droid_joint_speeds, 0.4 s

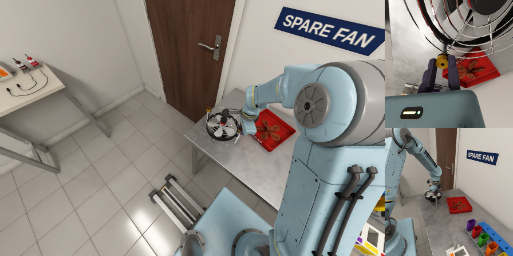R joints -50 28 -12 110 -4 49 67, 415 307 130, 0 1 -100, 74 68 1, 23. Torso joints 485. Camera -8 232 661, 42 38 -83, 67 -74 0

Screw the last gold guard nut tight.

[-0.17, 0.02, -0.27, 0.01, 0.21, 0.02, 0.80, 1.00, 0.000]
